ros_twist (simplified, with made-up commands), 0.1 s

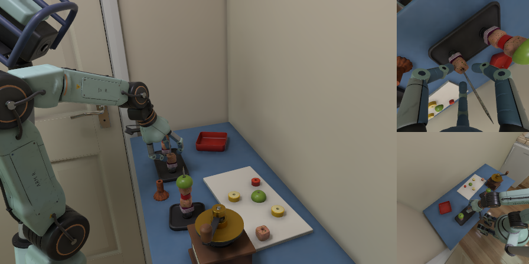R 349 119 89, 43 11 -90, 87 22 44, 41, tips 0 -28 146, 24 14 147, -25 15 147. Base. Camera -15 -738 605, 43 79 -44, 86 -51 -5

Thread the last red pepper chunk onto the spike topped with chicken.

twist: {linear: {x: 0.147, y: -0.125, z: 0.113}, angular: {x: -0.13, y: 0.39, z: -0.22}}
gripper: {position: 0.040}
thumb: {thumb_x: 0.000, thumb_y: 0.000, thumb_z: 0.000}
index: {index_x: -0.010, index_y: -0.002, index_z: 0.001}
middle: {middle_x: 0.011, middle_y: -0.010, middle_z: -0.010}
cmd_vel: {linear: {x: 0.000, y: 0.000}, angular: {z: 0.00}}
